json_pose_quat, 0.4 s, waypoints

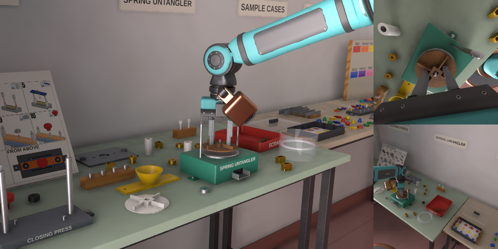R 544 128 87, 0 0 -100, -73 -68 0, 35. Camera -207 982 396, 70 -68 -23, -69 -72 2
{"arm": {"position": [0.544, 0.128, 0.087], "rotation": [0.002, -0.916, 0.401, 0.000], "gripper": 0.035}}

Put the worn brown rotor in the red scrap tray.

{"arm": {"position": [0.548, 0.121, 0.184], "rotation": [0.002, -0.912, 0.409, 0.000], "gripper": 0.025}}
